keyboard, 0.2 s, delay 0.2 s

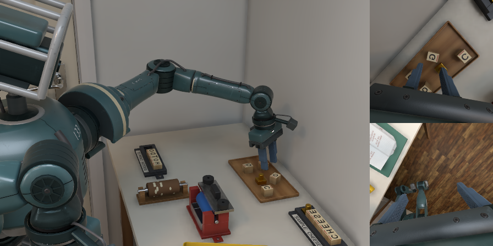R -149 499 493, 0 100 0, -43 0 -90, 110. L 252 763 1361, 16 99 -3, -65 8 -75, 38. Base. Camera 830, 0 42 91, 100 0 0

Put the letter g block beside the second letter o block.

L> d3 f3
